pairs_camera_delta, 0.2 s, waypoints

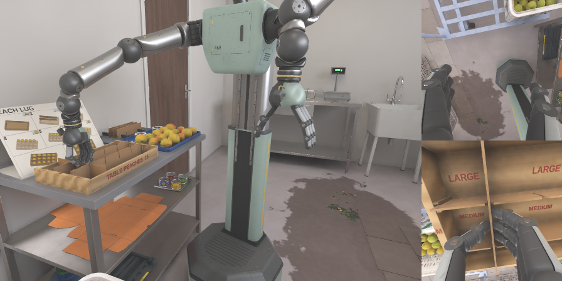R -514 87 958, 0 94 35, 37 -32 87, 1, tips 0 -10 145, 23 8 147, 0 8 147, -23 8 146. L 197 -11 665, -2 96 27, -81 -17 55, 126, tips 0 76 145, 23 -74 147, 0 -74 147, -23 -74 147. Base. Camera 421, 2 -96 -27

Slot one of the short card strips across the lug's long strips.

R: position x=-1 y=+1 z=+0 rotation rx=+0.1 ry=+0.0 rz=+0.3 grip=+12 thumb thumb_x=+0 thumb_y=-6 thumb_z=+0 index index_x=+0 index_y=+7 index_z=+0 middle middle_x=+0 middle_y=+7 middle_z=+0 ring ring_x=+0 ring_y=+6 ring_z=+0 | L: position x=+0 y=+0 z=+0 rotation rx=-0.1 ry=+0.0 rz=+0.0 | base forward=+0 left=+0 turn_left=+0.0
